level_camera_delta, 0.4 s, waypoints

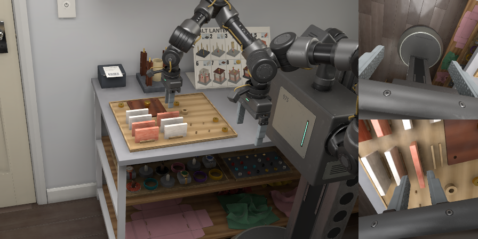R 27 866 1549, 0 100 0, -34 0 94, 30. L 260 674 1072, 0 100 0, -33 0 94, 110. Base. Camera 982, 4 52 85, 100 -8 0

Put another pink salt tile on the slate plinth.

R500555499500500500500 L500500500 B500500500
